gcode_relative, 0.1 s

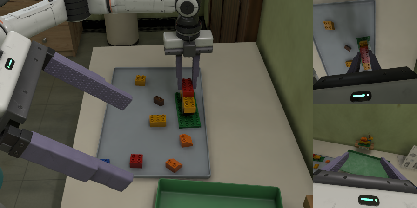R 456 -75 440, 78 14 -61, 18 -98 0, 128. L 513 504 87, 1 0 -100, 99 17 1, 31. Base. Camera 551 -408 774, -11 76 -64, 99 12 -3

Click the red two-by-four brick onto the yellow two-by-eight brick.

T2 G91 G1 X0.0 Y0.1 Z-0.5 A0.0 B0.0 C0.0 S21.4
